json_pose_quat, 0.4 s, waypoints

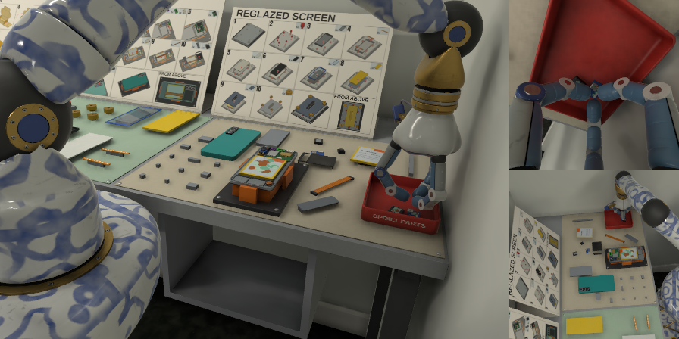R 443 -353 24, 0 -1 -100, 17 -99 1, 10, tips 0 -13 133, 11 7 133, -11 7 133. Base. Camera -152 -419 324, 78 46 -42, 52 -85 3
{"arm": {"position": [0.443, -0.353, 0.024], "rotation": [0.003, 0.997, 0.084, -0.001], "gripper": 0.010, "thumb": [0.000, -0.013, 0.133], "index": [0.011, 0.007, 0.133], "middle": [-0.011, 0.007, 0.133]}, "base": [0.000, 0.000, 0.000]}

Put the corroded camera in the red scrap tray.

{"arm": {"position": [0.456, -0.194, 0.051], "rotation": [-0.004, 0.968, 0.249, 0.001], "gripper": 0.008, "index": [0.010, 0.006, 0.133], "middle": [-0.011, 0.006, 0.133]}}
